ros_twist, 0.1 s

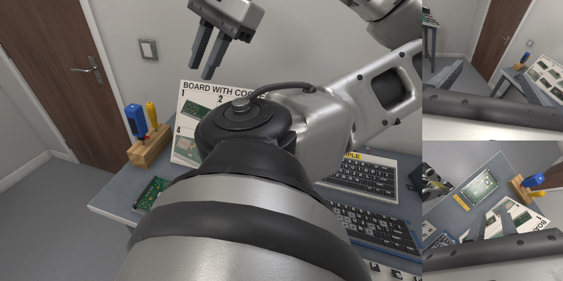R 148 -421 396, 39 8 -92, 79 -55 29, 28. L 292 265 268, 61 -79 -7, -77 -61 18, 110. Base. Head -78 40. Camera 58 -83 512, 16 -75 -64, -98 -21 0

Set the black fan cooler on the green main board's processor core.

right_twist: {linear: {x: 0.000, y: 0.000, z: 0.000}, angular: {x: 0.00, y: 0.00, z: 0.00}}
right_gripper: {position: 0.028}
left_twist: {linear: {x: 0.000, y: 0.000, z: 0.000}, angular: {x: 0.00, y: 0.00, z: 0.00}}
left_gripper: {position: 0.110}
cmd_vel: {linear: {x: -0.119, y: 0.008}, angular: {z: -0.64}}
head: {pan: 0.00, tilt: 0.00}
